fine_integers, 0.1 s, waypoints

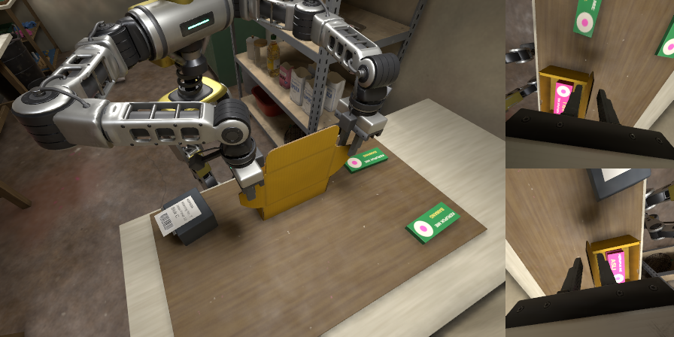R 482 -223 204, 1 5 -100, -92 38 0, 28. L 595 49 203, -2 -5 -100, 92 -38 0, 28. Base. Camera 728 -429 662, -47 44 -77, 74 67 -7
48184,-22251,20391,-17243,25810,477,2763,59463,4890,20328,25886,17292,-740,2839,0,0,0

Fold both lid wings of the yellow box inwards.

48260,-22189,19491,-17258,25776,470,2763,59462,4889,19528,25944,17239,-681,2839,-7,10,-1
